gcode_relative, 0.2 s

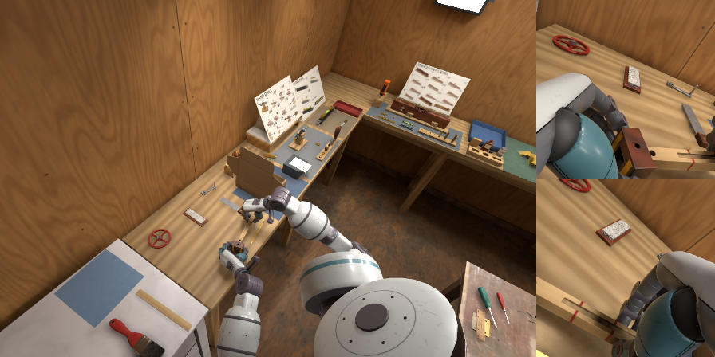R 290 -679 58, -2 -9 -100, 90 -43 2, 14, tips 21 40 153, 30 74 155, 6 75 154. L 356 -529 33, -26 -79 -55, -95 30 1, 50, tips 22 -22 153, 30 -92 154, 6 -92 154. Base. Camera 370 128 1191, -11 -69 -72, -99 5 11

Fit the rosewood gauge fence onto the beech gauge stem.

T1 G91 G1 X-0.1 Y0.9 Z-0.1 A0.4 B0.1 C0.2 S0.0
T2 G91 G1 X0.0 Y0.0 Z0.0 A0.0 B0.0 C0.0 S34.8
